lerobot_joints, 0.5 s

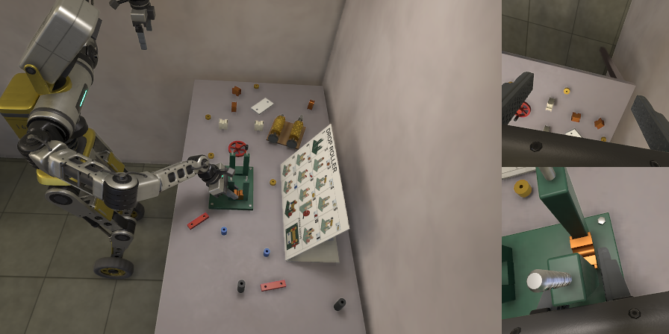R joints 93 32 -118 83 57 -46 -106, 623 -182 65, 60 -1 -80, -2 -100 0, 29. L joints 4 129 30 114 -40 100 -142, 283 287 395, 0 0 -100, 0 100 0, 110. Torso joints 442. Base. Camera 606 -875 1166, 6 59 -80, 100 -2 6
{"right_j1.pos": 93.4, "right_j2.pos": 32.0, "right_j3.pos": -117.5, "right_j4.pos": 83.4, "right_j5.pos": 56.6, "right_j6.pos": -46.5, "right_j7.pos": -106.2, "right_grip.pos": 26, "left_j1.pos": 4.3, "left_j2.pos": 128.7, "left_j3.pos": 30.3, "left_j4.pos": 113.6, "left_j5.pos": -40.1, "left_j6.pos": 99.7, "left_j7.pos": -142.4, "left_grip.pos": 100, "t1.pos": 441.5, "forward.pos": 0.0, "left.pos": 0.0, "turn_left.pos": 0.0}

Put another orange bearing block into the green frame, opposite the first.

{"right_j1.pos": 99.7, "right_j2.pos": 34.2, "right_j3.pos": -115.2, "right_j4.pos": 87.0, "right_j5.pos": 62.9, "right_j6.pos": -51.5, "right_j7.pos": -111.0, "right_grip.pos": 26, "left_j1.pos": 4.3, "left_j2.pos": 128.7, "left_j3.pos": 30.3, "left_j4.pos": 113.6, "left_j5.pos": -40.1, "left_j6.pos": 99.7, "left_j7.pos": -142.4, "left_grip.pos": 100, "t1.pos": 441.5, "forward.pos": 0.0, "left.pos": 0.0, "turn_left.pos": 0.0}
